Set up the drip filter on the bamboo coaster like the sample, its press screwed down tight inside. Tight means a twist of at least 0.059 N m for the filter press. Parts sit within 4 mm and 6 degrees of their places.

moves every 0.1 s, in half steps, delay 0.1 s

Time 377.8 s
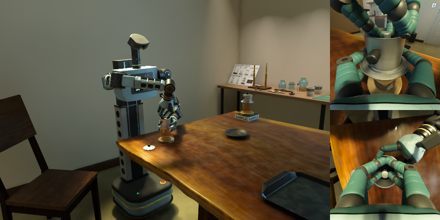C515 R495616644482592534589501546000t519497630i519506630m481513630r481486630e429554630 L496632640464510407407500536056t519536631i519463631m481460631r481540631e513630767

hold
Rt500518489
R500498502502500500500t500510494i500480488m500479490r500522490
Rt500496499i500498497m500493497r500508497
Rt500486501i500510500m500504500r500497500
Rt500487502i500512501m500505501r500496501
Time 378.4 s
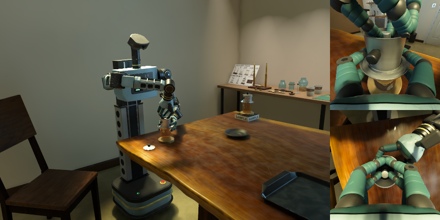C515 R495616644482592534589501545000t519493629i519506629m481514630r481485630e429554630 L496632640464510407407500536056t519536631i519463631m481460631r481540631e513630767

Rt500490502i500511502m500505501r500495501
Rr500497501
hold
R498498502r500497501
R498490502m500503501
R498482502500496500500m500504501
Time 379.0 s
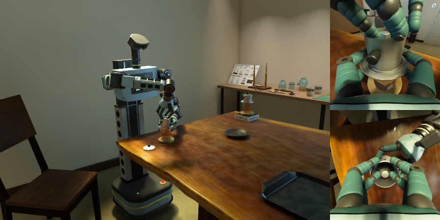C515 R495616644482592535589500545020t519482631i519518631m481517631r481483631e429554630 L496632640464510407407500536056t519536631i519463631m481460631r481540631e513630768

R496480502500476500500m500503501r500497500
R494486500500450500500m500499500r500500499
R494492496500414500500
R492496493500384500500r500501500
R493498491500364500500
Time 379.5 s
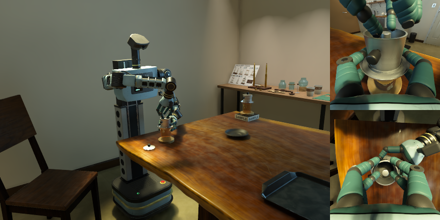C515 R494613643475592530577500564020t519482631i519518631m481519632r481481631e432553632 L496632640464510407407500536056t519536631i519463631m481460631r481540631e513630768

R493498489500356502500
R495498488498354502500
R499498488498352502500
R503498488498352500500
R505498488498352500500e484474497
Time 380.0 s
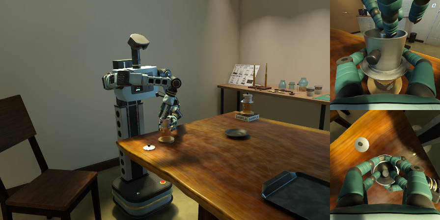C515 R493613640462592496489500599020t519482631i519518631m481519631r481481631e438551635 L496632640464510407407500536056t519536631i519463631m481460631r481540631e513630768

R507500490498352500500e471472490
R509498493498354500500
R510498495500354502500
R512498497500354502500
R512500501500352502500
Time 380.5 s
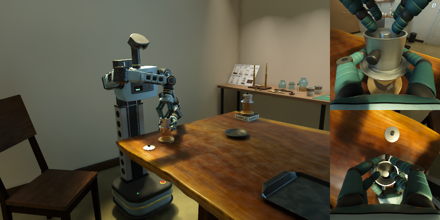C515 R495613637484592465409500541020t519482631i519518631m481519631r481481631e432546633 L496632640464510407407500536056t519536631i519463631m481460631r481540631e513630768

R512498503500354500500
R512498507500354500500
R509498509500354498500e409512476
R509498513500352498500e413516480
R507498512500352498500
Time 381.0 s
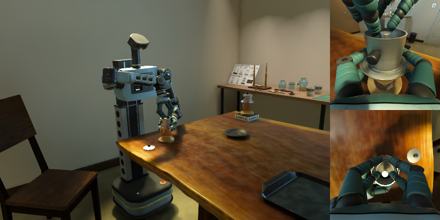C515 R499613637522592468418499443020t519482631i519518631m481519631r481481631e417547628 L496632640464510407407500536056t519536631i519463631m481460631r481540631e513630768

R505498514500354498500
R503500514500354498500
R499500514502354498500
R497498512502354500500
R495498514502354500500
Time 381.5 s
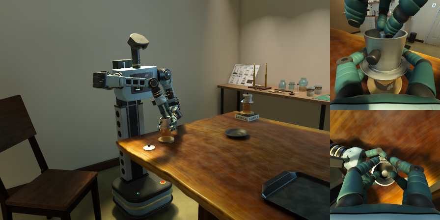C515 R500613641538592502507499400020t519482631i519518631m481519631r481481631e405552625 L496632640464510407407500536056t519536631i519463631m481460631r481540631e513630768

R493498514502356498500
R493502514502374498500
R493508510502400498500e546518503
R495512508502436498500
R498514504t500506500i500495500m500494500r500505500
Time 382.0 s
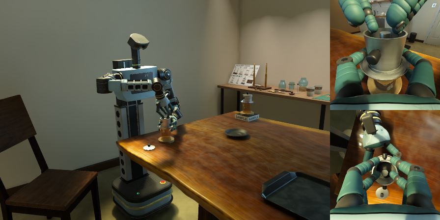C515 R498613643521592533584500446020t519482631i519518631m481519631r481481631e410559625 L496632640464510407407500536056t519536631i519463631m481460631r481540631e513630768

R498512502500488500500
Rt500506500i500495500m500494500r500505500
Rt500506500i500495500r500500499
Rt500506500i500495500m500499500
Rt500506500i500495500m500499499r500500499
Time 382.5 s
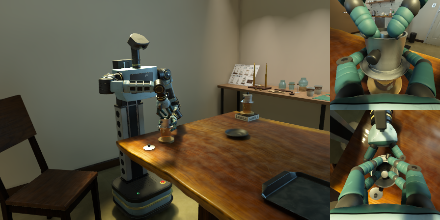C515 R498615644516592536591500459008t519489631i519513631m481514632r481483632e413560625 L496632640464510407407500536056t519536631i519463631m481460631r481540631e513630768

Rt500505500i500495500
Ri500495500r500500501
R500498502500504500500t500503498i500496498m500494498r500504499
R500500502500524500500t500509495i500487493m500484494r500514495
R502500500500550500500t500516491i500477486m500474487r500524488
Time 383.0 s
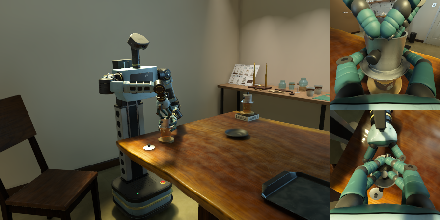C515 R498616644516592536591500458000t519495631i519508631m481514631r481483631e413560625 L496632640464510407407500536056t519536631i519464631m481460631r481540631e513630768

R504500496500586500500t500519488i500471481m500469482r500530483
R507500492500616500500
R507498490500636500500r500529484e464464502
R505498490500644498500m500470482
R503498490500646498500
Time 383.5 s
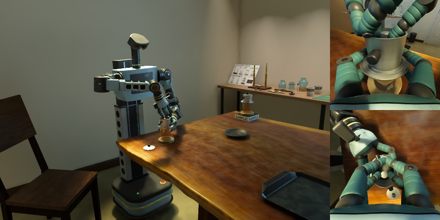C515 R500616642534593517543500410000t519497630i519507630m481512631r481485630e406557625 L496632640464510407407500536056t519536631i519464631m481460631r481540631e513630768

R501498490500646498500
R497498490500646498500
R495498490498648498500
R493498489498648498500
R493498491498648498500e585478520
